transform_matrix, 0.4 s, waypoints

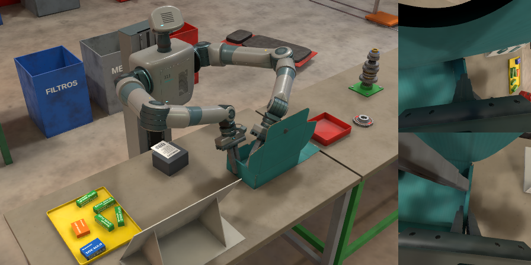R 608 -96 34, 34 -4 -94, -12 -99 0, 9. L 667 -87 95, -2 -59 -81, -10 -80 59, 0. Base. Camera 1546 -1243 1266, -58 57 -57, 70 71 -1
right matrix: 0.933 -0.122 0.339 0.608 -0.116 -0.993 -0.037 -0.096 0.341 -0.005 -0.940 0.034; gripper: 0.009
left matrix: 0.995 -0.098 -0.018 0.667 -0.090 -0.804 -0.588 -0.087 0.043 0.587 -0.809 0.095; gripper: 0.000
base: 0.000 0.000 0.000

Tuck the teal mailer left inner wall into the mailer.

right matrix: 0.932 -0.125 0.339 0.600 -0.119 -0.992 -0.037 -0.138 0.341 -0.006 -0.940 0.037; gripper: 0.000
left matrix: 0.993 -0.111 0.043 0.670 -0.066 -0.812 -0.580 0.045 0.099 0.573 -0.814 0.162; gripper: 0.015
